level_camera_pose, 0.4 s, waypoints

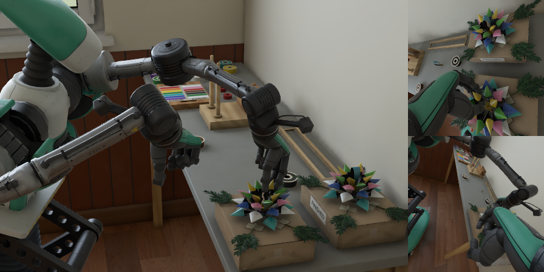R -69 520 948, -7 99 9, 35 -6 94, 13, tips 17 27 106, 17 66 108, 6 44 74, -10 40 66, -22 39 59. L 147 644 1137, -20 95 -22, -54 -30 -79, 18, tips 15 -31 125, 24 -63 126, 6 -63 126, -10 -40 66, -21 -39 59. Base. Camera 774, 0 42 91, 100 0 0
R483630487493599509535494594013t500500500i500500500m500500500r500500500l500500500 L537661534480595478446470421018t500500500i500500500m500500500r500500500l500500500 B500500500

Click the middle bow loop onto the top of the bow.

L542647543480595478446470421018t499500500l499500499
